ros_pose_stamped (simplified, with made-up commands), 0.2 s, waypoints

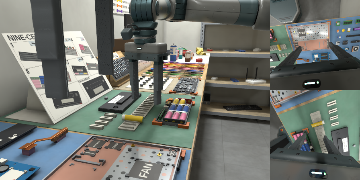R 537 114 69, -2 -1 -100, 88 -47 -1, 80. L 530 496 214, 0 0 -100, 0 100 0, 128. Base. Camera 376 781 277, 27 -93 -26, -96 -28 -1
right_pose: {position: {x: 0.5369, y: 0.1139, z: 0.0693}, orientation: {x: -0.857, y: -0.515, z: 0.009, w: 0.001}}
right_gripper: {position: 0.0799}
left_pose: {position: {x: 0.5296, y: 0.4963, z: 0.2143}, orientation: {x: 0.000, y: -1.000, z: 0.000, w: 0.001}}
left_gripper: {position: 0.1280}
base: {forward: 0.0000, left: 0.0000, turn_left: 0.000}

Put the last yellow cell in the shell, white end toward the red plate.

right_pose: {position: {x: 0.5667, y: 0.1564, z: 0.0536}, orientation: {x: -0.721, y: -0.692, z: 0.000, w: 0.000}}
left_pose: {position: {x: 0.5298, y: 0.4966, z: 0.2146}, orientation: {x: 0.001, y: -1.000, z: 0.000, w: 0.000}}
base: {forward: -0.0001, left: -0.0001, turn_left: 0.000}
